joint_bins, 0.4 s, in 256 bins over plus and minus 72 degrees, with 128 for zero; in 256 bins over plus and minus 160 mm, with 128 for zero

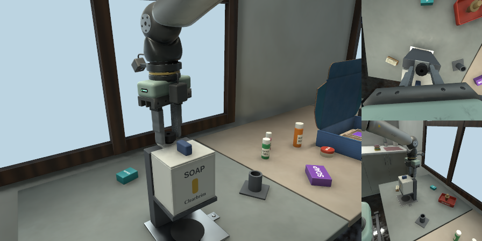R joints -38 11 -26 103 5 67 173, 473 111 219, 0 0 -100, 29 -96 0, 41. Torso joints 411. Camera 38 348 413, 81 -50 -31, -54 -84 -4

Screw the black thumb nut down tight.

136 127 137 128 126 128 57 94 128
